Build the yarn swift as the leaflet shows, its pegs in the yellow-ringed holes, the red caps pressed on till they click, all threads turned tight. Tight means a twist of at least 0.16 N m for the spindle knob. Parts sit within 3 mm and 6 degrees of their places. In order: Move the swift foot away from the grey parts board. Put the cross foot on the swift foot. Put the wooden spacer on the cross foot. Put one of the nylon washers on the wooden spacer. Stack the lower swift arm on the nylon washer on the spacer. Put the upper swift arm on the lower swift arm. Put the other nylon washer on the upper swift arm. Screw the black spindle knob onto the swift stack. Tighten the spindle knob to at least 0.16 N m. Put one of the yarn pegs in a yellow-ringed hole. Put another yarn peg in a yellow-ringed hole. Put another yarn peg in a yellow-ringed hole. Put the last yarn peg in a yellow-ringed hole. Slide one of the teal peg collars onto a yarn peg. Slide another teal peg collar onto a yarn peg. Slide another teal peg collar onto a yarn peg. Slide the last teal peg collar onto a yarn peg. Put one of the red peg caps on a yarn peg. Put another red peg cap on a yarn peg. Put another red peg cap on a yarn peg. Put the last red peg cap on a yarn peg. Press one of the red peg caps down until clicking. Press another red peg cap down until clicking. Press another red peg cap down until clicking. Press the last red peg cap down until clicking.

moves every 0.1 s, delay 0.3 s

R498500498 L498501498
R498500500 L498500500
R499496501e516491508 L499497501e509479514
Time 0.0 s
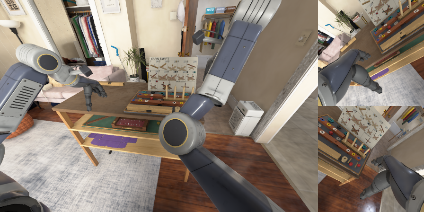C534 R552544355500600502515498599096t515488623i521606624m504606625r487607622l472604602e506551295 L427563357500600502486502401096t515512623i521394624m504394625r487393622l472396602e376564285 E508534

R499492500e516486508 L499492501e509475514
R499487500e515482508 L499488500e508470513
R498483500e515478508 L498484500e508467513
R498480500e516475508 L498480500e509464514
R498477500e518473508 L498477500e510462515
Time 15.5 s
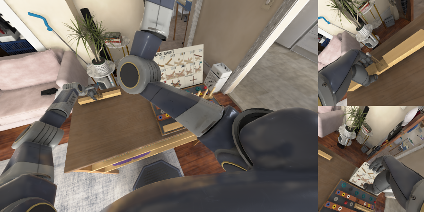C556 R497537371500600501468499595049t515515624i521579625m504579625r488580622l472581609e489550306 L381657377500600500530500405028t517476624i521433625m504433625r487434622l472435610e402591277 E481556

L547493466500519499500e485509470
L550501464500520499500e490511472
L550505464499521499500e494512475
L550506464499521499500e497511479
L551507464500521499500t499470489l501501500e498510481
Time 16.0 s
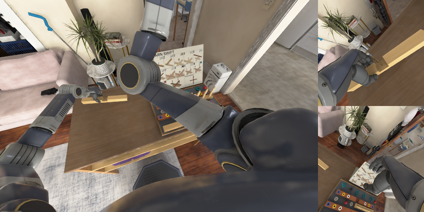C556 R497537371500600501468498595049t515515624i521579625m504579625r488580622l472581609e489550307 L400648363499600500503500400028t517476624i521433625m504433625r487434622l472436609e391595261 E481556

L550507465500521499500e500509484
L548509466499520500500e501508488
L541513471499517500500e502506491
L526519482499511499500e504506495
L512521492499505499500e504506498
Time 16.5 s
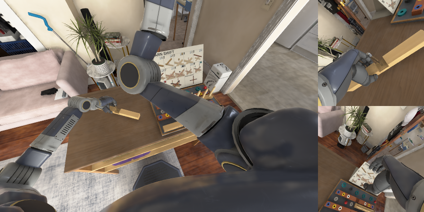C556 R497537371500600501468498595049t515515624i521579625m504579625r488580622l472581609e489550307 L426651344499600501465500406028t517476624i521432625m504433625r487434622l473436609e390602247 E481556

L504518497e503504500
L501512499t498482495i500511497m500505498r501503499l500501500e501501501
Lt500497500i500502500m500501500r500501500l499500500
Lt500501500i500499500m500499500r500499500l500498500
L501500499t500502500i500497500m500497500r500497500l500496500
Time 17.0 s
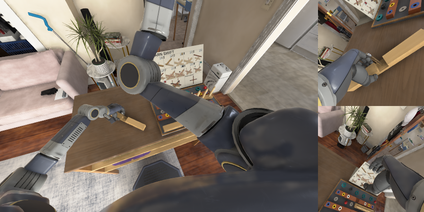C556 R497537371500600501468499595049t515515624i521579625m504579625r488580622l472581609e489550307 L436660337500600500452499412028t517476624i521432625m504433625r487434622l473436609e392607244 E481556

Lt500502500i500496500m500496500r500496500l501496500
Lt500505500i500494500m500494500r500492500l500491500
Lt499511500i500488500m500488500r500486500l500483500
Lt499509500
Li500494500
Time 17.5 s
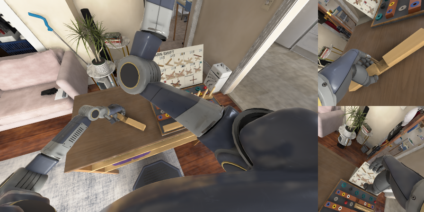C556 R497537371499600502468498595049t515515624i521579625m504579625r488580622l472581609e489550307 L436661337500600499452499412036t517480625i521428626m504429625r487430622l473432609e392607244 E481556

Lt499501500
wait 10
L501501500
hold
hold
hold
R502501499
R505500501501500500500
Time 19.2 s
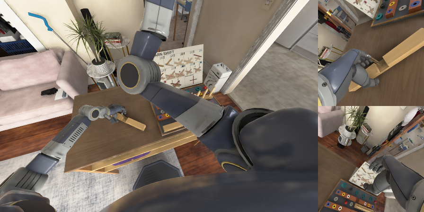C556 R497537371500600501468498595049t515515624i521579625m504579625r488580622l472581609e489550307 L436661337500600499452499412056t515489625i521418626m504418625r487417622l473416609e392607244 E481556

R509499503503499499500e507499508
R513499505505499498500e509503511
R517498507507498497500e511505513
R521497508509497495500e515508517
R524497509510497493500e518511519
R526496509512496492500e523511522
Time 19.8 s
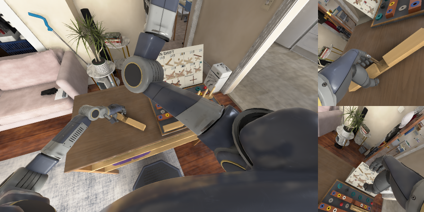C556 R500537373502600507467494594049t515515624i521579625m504579625r488580622l472581609e491551309 L436661337500600499452499412056t515489625i521418626m504418625r487417622l473416609e392607244 E481556

R528495508513494490500e525513523
R529496508514493487500e529515522 Le499496501
R528497507514492484500e534519522
R527499505514490481500e540520522
R524502503514488477500e543522519
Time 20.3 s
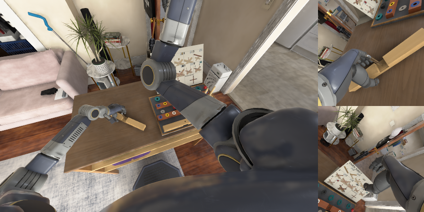C556 R514533379516594529456480588049t515515624i521580625m504579625r488580622l472581609e501560319 L436661337500600499452499412056t515489625i521418626m504418625r487417622l473416609e392608244 E481556

R521506500513486474500e544522515
R518511499510486473500e549522512
R519517499507490477500e553522508
R523523499505496484500e554521503
R525528498503501490500e555521498
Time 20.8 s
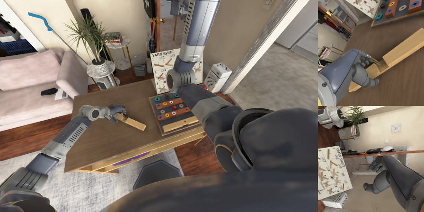C556 R528533383542569558430484570050t515515624i521580625m504579625r488580622l472581609e522574329 L436661337500600499452499412056t515489625i521418626m504418625r487417622l473416609e392607244 E481556

R525534497501502493500e555521492
R525537495499502495500e553518487
R526538492497504499500e551514484
R528538489496506503500e549511481
R528539487495507506500e547510477
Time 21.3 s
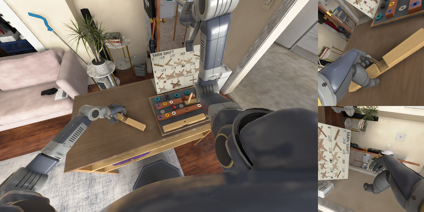C556 R540547382556553564425499566050t515515624i521580625m504579625r488580622l472581609e553590329 L436661337500600499452499412056t515489625i521418626m504418625r487417622l473416609e392607244 E481556

R527541484494508508500e543509473
R524543480493507509500e539508470
R521543477492507510500e535508468
R518543475491507511500e531507467
R514543472491507512500e526507466
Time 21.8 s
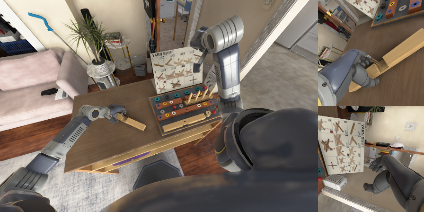C556 R555569375558563552434499575050t515515624i521580625m504579625r488580622l472581609e579600315 L435661337500600499452499412056t515489625i521418626m504418625r487417622l473416609e392607244 E481556

R510541470491507513500e522506466
R506538469490507514500e518505467
R502535468491507515500e513504467
R499531468491508514500e511504470
R497528469491507514500e508503473
